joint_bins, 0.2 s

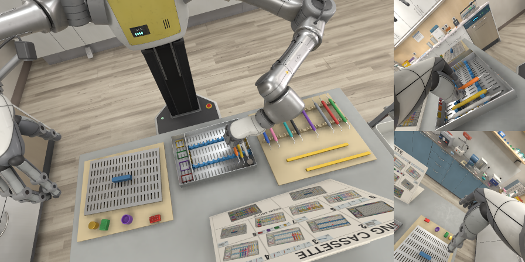R joints 92 64 -59 87 -102 85 -137, 681 -208 395, 0 0 -100, 100 0 0, 104, tips 9 -10 133, 25 112 135, 7 113 135, -11 113 131. L joints 46 61 -50 107 109 -55 -50, 576 185 53, 0 -21 -98, -3 98 -21, 0, tips 17 -39 134, 17 -62 135, 7 -47 72, -11 -45 64. Torso joints 748. Base. Camera 882 85 721, -50 -2 -87, 21 97 -15

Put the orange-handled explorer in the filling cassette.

128 128 128 128 128 128 128 255 128 128 128 128 128 128 128 128 128 128 128 128 126 126 127 127 125 129 125 0 128 129 128 128 128 128 128 128 128 128 128 128 128 128 128 128
